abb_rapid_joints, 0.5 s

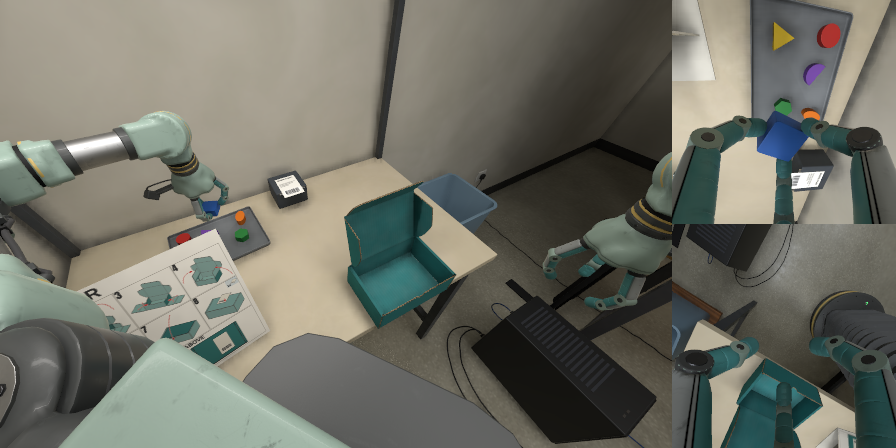R joints 105 46 -106 99 130 -100 -67, 508 -262 262, 0 0 -100, -86 51 0, 60, tips 0 -38 147, 33 19 147, -33 19 147. L joints 103 85 -109 103 106 -93 -40, 414 558 206, 15 14 -98, -6 99 14, 42, tips 0 29 146, 24 -14 145, -26 -15 146. Torso joints 421. Base. Camera 98 36 676, 62 29 -73, 42 -91 0
T_ROB_R: MoveAbsJ [104.6,46.2,-105.6,99.2,130.2,-100.5,-67.3], vmax, fine, tool0;
T_ROB_R: g_MoveTo 60.0;
T_ROB_R: Set_thumb [0.0,-38.0,147.0];
T_ROB_R: Set_index [33.0,18.8,146.5];
T_ROB_R: Set_middle [-32.9,19.0,146.9];
T_ROB_L: MoveAbsJ [103.1,85.0,-109.2,102.9,106.4,-92.9,-39.6], vmax, fine, tool0;
T_ROB_L: g_MoveTo 41.7;
T_ROB_L: Set_thumb [0.0,28.6,146.0];
T_ROB_L: Set_index [24.3,-14.3,144.9];
T_ROB_L: Set_middle [-25.8,-14.9,145.8];
Set_torso [421.0];
Set_base [0.0,0.0,0.0];

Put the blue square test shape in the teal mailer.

T_ROB_R: MoveAbsJ [104.3,46.2,-105.6,99.3,129.8,-100.3,-67.4], vmax, fine, tool0;
T_ROB_R: g_MoveTo 60.1;
T_ROB_R: Set_thumb [0.0,-38.1,147.0];
T_ROB_R: Set_index [33.1,18.8,146.5];
T_ROB_R: Set_middle [-33.1,19.0,146.8];
T_ROB_L: MoveAbsJ [112.4,78.0,-110.2,119.6,116.6,-106.0,-14.4], vmax, fine, tool0;
T_ROB_L: g_MoveTo 26.7;
T_ROB_L: Set_thumb [0.0,17.1,141.9];
T_ROB_L: Set_index [10.7,-7.8,139.9];
T_ROB_L: Set_middle [-11.4,-5.3,139.8];
Set_torso [423.2];
Set_base [0.1,0.1,0.0];
